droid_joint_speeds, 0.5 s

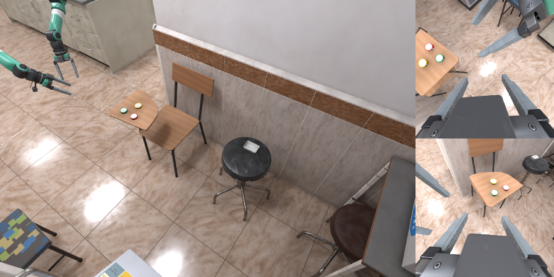R joints -14 -15 64 64 -29 -93, 204 -40 917, 40 55 -73, 81 -59 1, 80. L joints -63 -23 85 -12 -40 28, 121 35 923, 30 -28 -91, -68 -73 0, 80. Torso joints 580. Base. Camera 1553 -549 1880, -34 51 -79, 84 54 -2

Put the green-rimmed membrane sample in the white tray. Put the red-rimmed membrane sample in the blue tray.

[-0.01, -0.01, 0.00, 0.00, 0.01, 0.00, 0.00, -0.02, 0.00, 0.00, -0.01, 0.00, 0.02, 0.00, 0.000, 0.250, 0.010, 0.365]
